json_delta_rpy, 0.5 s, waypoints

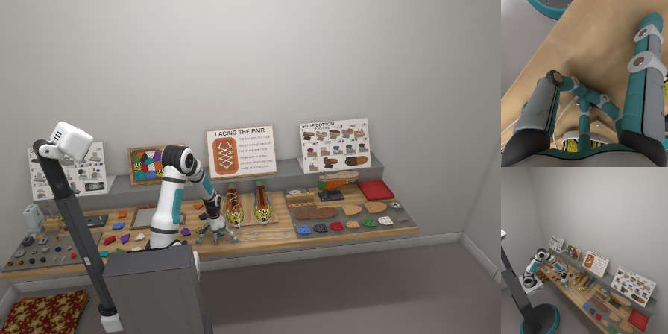R 431 -179 3, -1 -1 -100, 99 -12 -1, 3, tips 0 -9 132, 104 -34 137, 6 6 133, -7 9 132, -101 -32 139. Base. Camera -833 -279 1203, 85 -6 -53, -10 -99 -5

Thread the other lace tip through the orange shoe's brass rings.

{"arm": {"position": {"x": -0.4, "y": 25.4, "z": -3.3}, "rotation": {"roll": -0.1, "pitch": 0.0, "yaw": 0.0}, "grip": 0.00, "thumb": {"thumb_x": 0.0, "thumb_y": 3.2, "thumb_z": -2.3}, "index": {"index_x": -4.7, "index_y": 1.6, "index_z": 2.9}, "middle": {"middle_x": -1.9, "middle_y": -1.1, "middle_z": -2.4}, "ring": {"ring_x": 2.0, "ring_y": -2.5, "ring_z": -1.7}, "little": {"little_x": 6.7, "little_y": 2.3, "little_z": 3.8}}}
